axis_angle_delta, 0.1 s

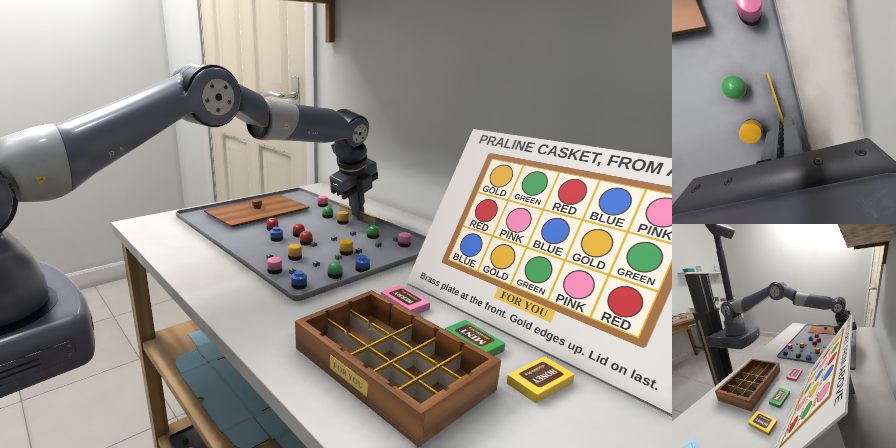R 806 5 31, 31 15 -94, 95 -7 30, 4. Base. Camera 9 -754 393, 65 68 -34, 72 -69 1

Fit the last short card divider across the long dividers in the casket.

position: 0.0 0.0 0.0; gripper: 0.0
base: 0.0 0.0 0.0
